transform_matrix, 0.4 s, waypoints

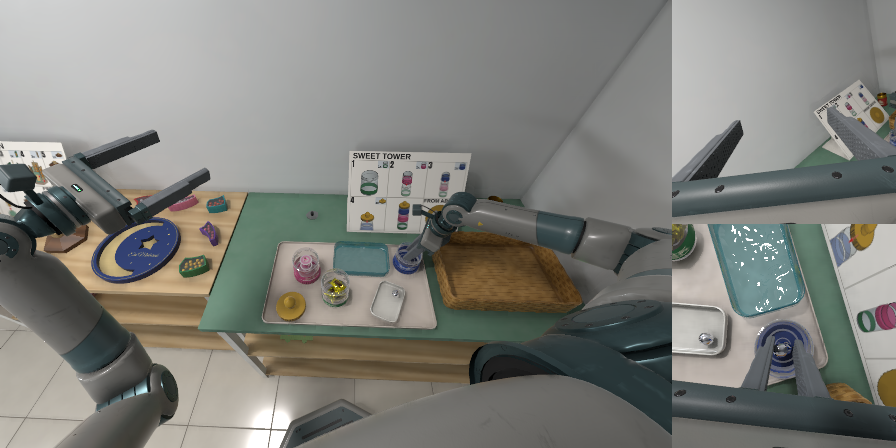R 502 -433 865, 22 20 -95, 67 -75 0, 28. L 623 103 1296, 59 -80 -7, -79 -56 -24, 128. Camera 128 -30 1581, 61 -23 -76, -36 -93 0
right matrix: 0.713 0.665 0.223 0.502 0.635 -0.747 0.197 -0.433 0.297 0.001 -0.955 0.865; gripper: 0.028
left matrix: -0.151 -0.793 0.590 0.623 -0.199 -0.561 -0.804 0.103 0.968 -0.238 -0.073 1.296; gripper: 0.128

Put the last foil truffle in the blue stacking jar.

right matrix: 0.700 0.657 0.280 0.472 0.611 -0.754 0.242 -0.422 0.370 0.001 -0.929 0.931
left matrix: -0.152 -0.793 0.590 0.623 -0.198 -0.560 -0.804 0.103 0.968 -0.239 -0.072 1.296
